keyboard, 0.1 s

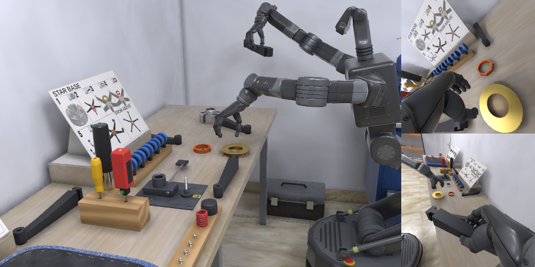R 288 220 2009, 17 92 -34, -88 -1 -47, 27, tips 17 27 124, 21 70 125, 4 68 125, -12 66 121, -28 65 109. L 89 494 1442, -3 99 -14, 100 2 -7, 49, tips 15 -14 124, 21 -79 125, 4 -79 126, -12 -79 121, -28 -81 109. Base. Camera 591, -1 32 95, 100 4 0

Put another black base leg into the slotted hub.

R> x15 L> a2 s24 k3 e2 j1 x1
